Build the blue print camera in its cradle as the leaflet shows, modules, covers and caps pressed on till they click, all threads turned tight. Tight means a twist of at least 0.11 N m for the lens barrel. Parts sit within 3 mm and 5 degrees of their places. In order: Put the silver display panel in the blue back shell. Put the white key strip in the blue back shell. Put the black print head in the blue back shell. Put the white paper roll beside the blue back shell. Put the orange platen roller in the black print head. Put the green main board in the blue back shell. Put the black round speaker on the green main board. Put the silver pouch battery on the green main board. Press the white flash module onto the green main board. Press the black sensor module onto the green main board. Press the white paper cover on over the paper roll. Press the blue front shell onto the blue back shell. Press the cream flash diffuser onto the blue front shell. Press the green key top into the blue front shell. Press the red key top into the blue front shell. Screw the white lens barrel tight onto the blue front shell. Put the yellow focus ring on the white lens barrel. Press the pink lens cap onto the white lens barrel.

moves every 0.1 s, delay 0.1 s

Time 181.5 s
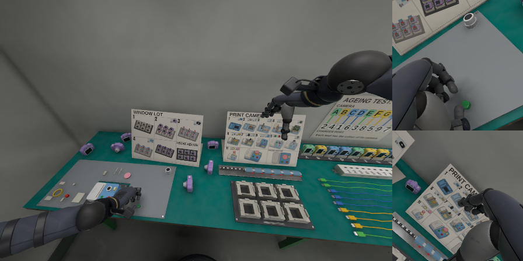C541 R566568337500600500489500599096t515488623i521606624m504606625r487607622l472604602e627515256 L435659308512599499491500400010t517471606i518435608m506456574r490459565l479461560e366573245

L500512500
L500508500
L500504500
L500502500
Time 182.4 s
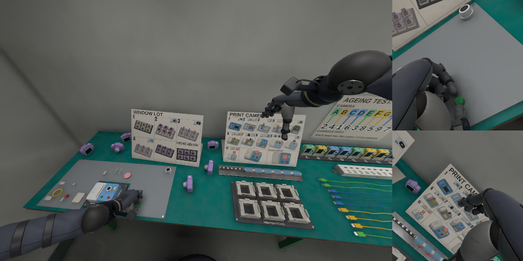C541 R566568337500600500489500599096t515488623i521606624m504606625r487607622l472604602e627515256 L435664308512599499491500400008t517469606i518437608m506456574r490459565l479461560e367577246

Li501505500
Li501505500
Lt500499500i500505500
Lt501501500i500501499
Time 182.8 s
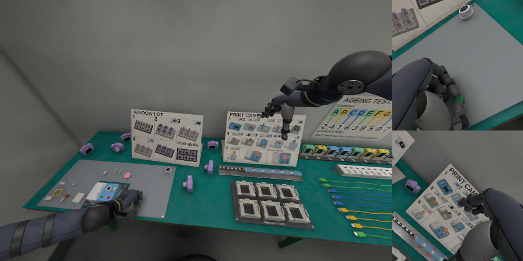C541 R566568337500600500489500599096t515488623i521606624m504606625r487607622l472604602e627515256 L435664308512599499491500400002t517466606i519442608m506456574r490459565l479461560e367577246

Lt501497498i501504497m500500498r500500499l500500498
Lt501493495i501507495m500500497r500500497l501500497
Lt501491495m500500497
Lt501490495i502509496m500500497r500500497l501499497
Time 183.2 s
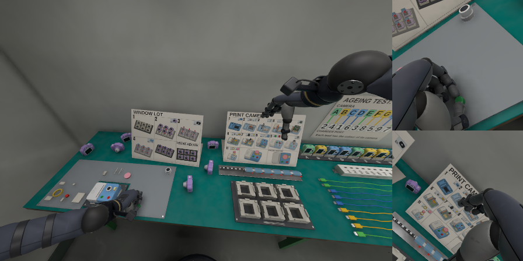C541 R566568337500600500489500599096t515488623i521606624m504606625r487607622l472604602e627515256 L435664308512599499491500400002t518466606i518442608m506456572r490459564l479461557e367577246

L500498500m500500497r500500497
L500496500m500500497l501499498
L500492500m500500497r500500497l500500498
L500488500
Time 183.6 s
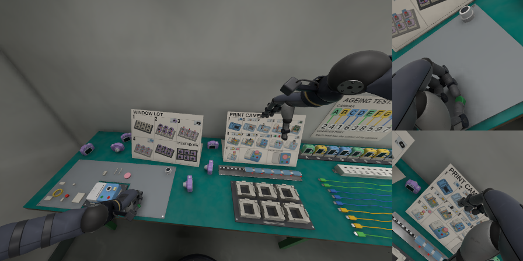C541 R566568337500600500489500599096t515488623i521606624m504606625r487607622l472604602e627515256 L435663308512599499491500400002t518466606i520443608m506456568r490459561l479460555e367576246

L500485500m500500497r500499497l500500498
L500485500
L500491500i501509494m500500497r500499498l500499498
L500497500
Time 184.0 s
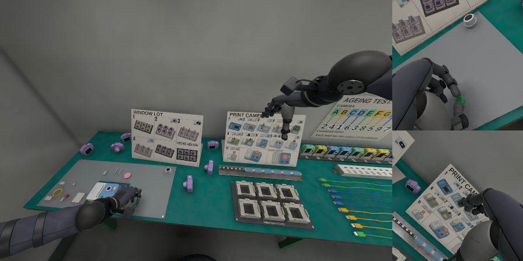C541 R566568337500600500489500599096t515488623i521606624m504606625r487607622l472604602e627515256 L435657308512599499491500400002t518466606i520443608m506456565r490459558l479460552e366573245

hold
Lm500499499r500499499l500499499
L500499500
L500492500
L499484500
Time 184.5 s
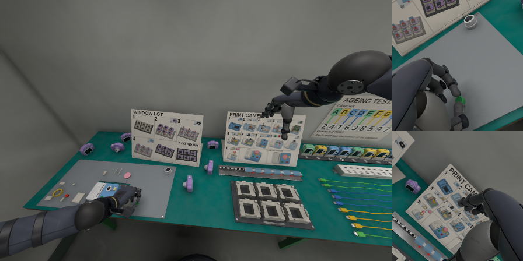C541 R566568337500600500489500599096t515488623i521606624m504606625r487607622l472604602e627515256 L435657308512599499491500400002t518466606i520443608m506455563r490458556l478459551e366573244

L494479500
L487478502
L476485504
L464494505
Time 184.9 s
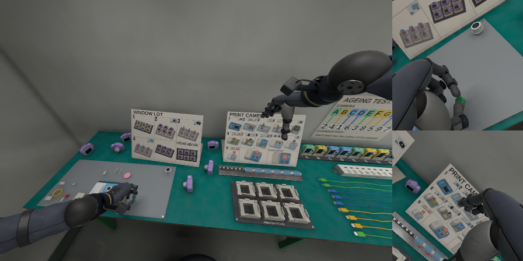C541 R566568337500600500489500599096t515488623i521606624m504606625r487607622l472604602e627515256 L432648308512599499491500400003t518466606i520443608m506455563r490458556l478458551e364568240

L452499507
L445500508
L445500508500499499500
L450501508
